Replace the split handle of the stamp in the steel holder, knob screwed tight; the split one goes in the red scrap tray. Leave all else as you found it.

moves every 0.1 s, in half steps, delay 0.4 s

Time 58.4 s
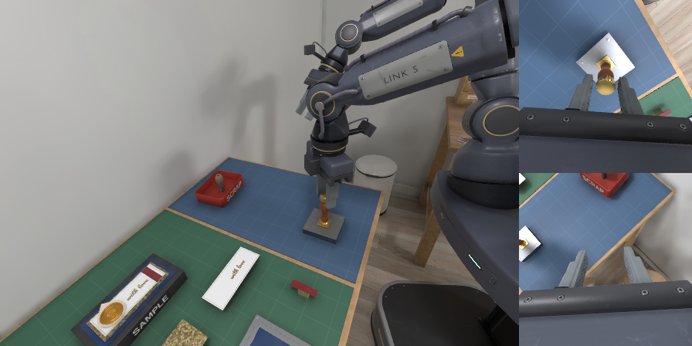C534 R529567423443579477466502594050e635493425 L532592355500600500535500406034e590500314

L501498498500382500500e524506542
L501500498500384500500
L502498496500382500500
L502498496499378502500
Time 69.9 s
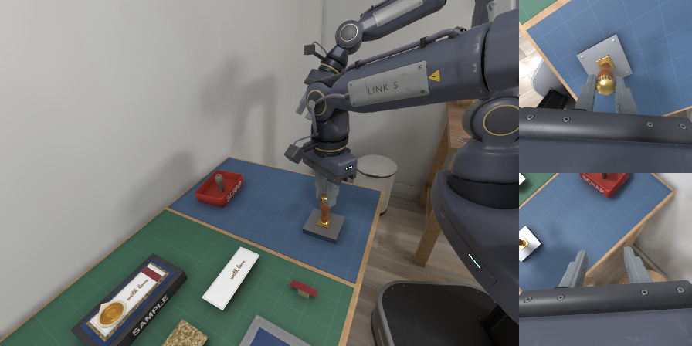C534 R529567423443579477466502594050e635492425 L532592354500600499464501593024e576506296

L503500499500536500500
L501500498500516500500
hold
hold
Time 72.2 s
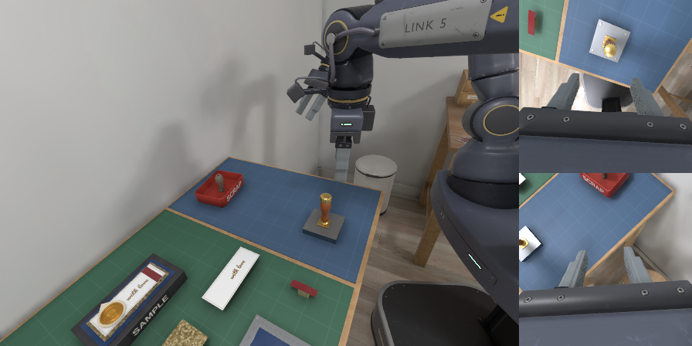C534 R529567423443579477466502594050e635492425 L538567350499600500527500596070e582501287

hold
hold
hold
hold
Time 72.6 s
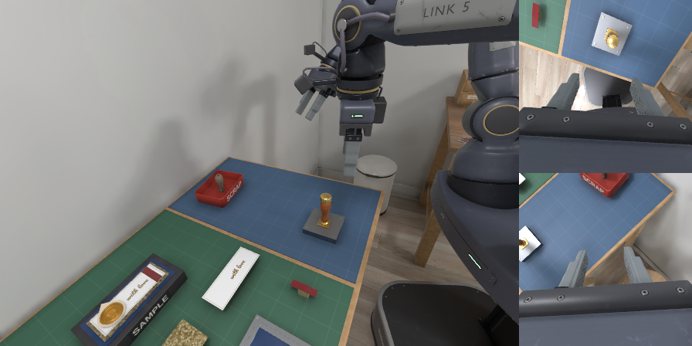C534 R529567423443579477466502594050e635492425 L540565349500600500527500596070e584500285

hold
hold
hold
hold
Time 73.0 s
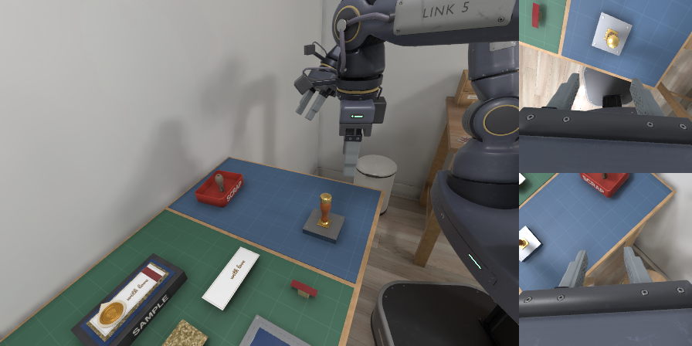C534 R529567423443579477466502594050e635492425 L540565349500600500527500596070e584500285

hold
hold
hold
hold
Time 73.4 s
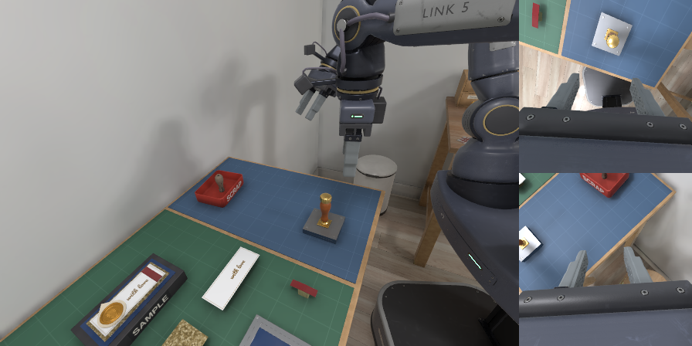C534 R529567423443579477466502594050e635492425 L540565349500600500527500596070e584500285

done
